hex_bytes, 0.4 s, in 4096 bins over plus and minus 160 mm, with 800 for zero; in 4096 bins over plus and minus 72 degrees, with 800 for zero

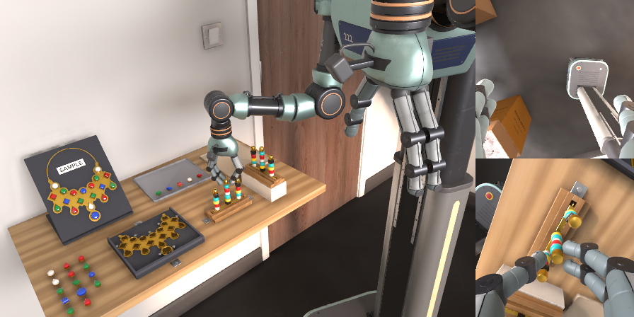R -81 628 987, 0 100 0, -93 0 36, 17, tips 0 -17 146, 12 17 147, -12 17 146. L 163 244 427, 0 100 0, -29 0 96, 126, tips 0 75 145, 12 -74 147, -12 -74 147. Base. Camera 739, -4 49 87, 100 8 0

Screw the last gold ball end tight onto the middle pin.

7E78057FC7FB7F92A7DDE800800800800800800800800800800800800800800800000800800800800800800800800800800800800
